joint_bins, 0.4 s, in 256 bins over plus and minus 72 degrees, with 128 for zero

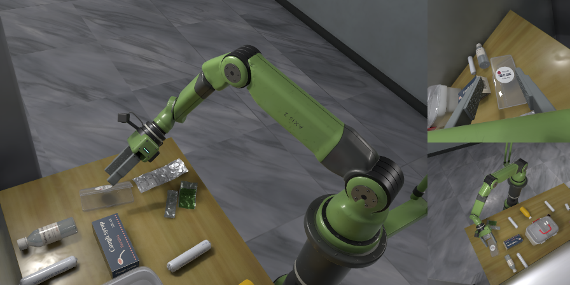R joints -19 71 78 61 66 56, 427 348 809, -13 82 -55, 84 -21 -50, 65. Camera -214 552 1616, 56 -44 -70, -51 -85 13

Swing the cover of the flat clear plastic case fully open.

119 115 156 165 105 90 13
